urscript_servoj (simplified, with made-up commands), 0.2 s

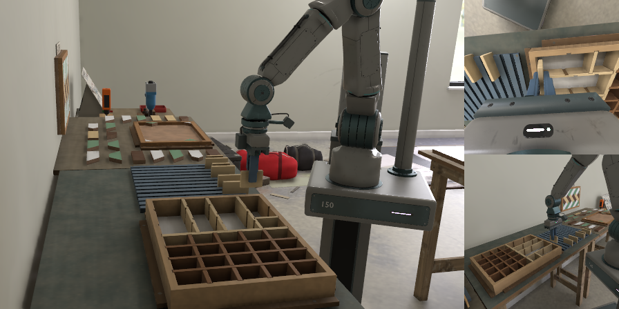R joints 8 15 -43 129 15 41 1, 308 -264 107, -1 0 -100, 88 47 -1, 8. Torso joints 487. Base. Camera 1538 -55 502, -94 -20 -26, -22 97 5
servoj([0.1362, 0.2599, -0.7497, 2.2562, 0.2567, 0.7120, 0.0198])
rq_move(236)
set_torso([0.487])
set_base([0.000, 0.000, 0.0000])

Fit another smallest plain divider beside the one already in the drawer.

servoj([0.0758, 0.3120, -0.6985, 2.2098, 0.3004, 0.7140, 0.1045])
rq_move(255)
set_base([0.000, 0.000, 0.0003])
